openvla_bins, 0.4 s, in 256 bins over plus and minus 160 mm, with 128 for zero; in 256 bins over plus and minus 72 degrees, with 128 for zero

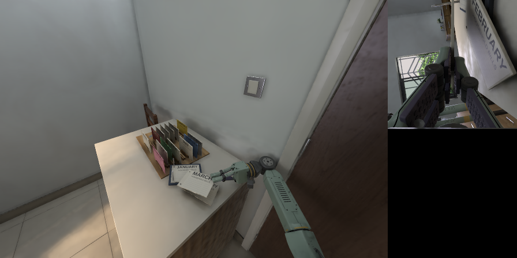R 97 224 581, -97 21 -9, 15 89 43, 3. Base. Camera 552, 0 -87 -50

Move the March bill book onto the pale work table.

119 121 116 128 128 128 0 128 128 128
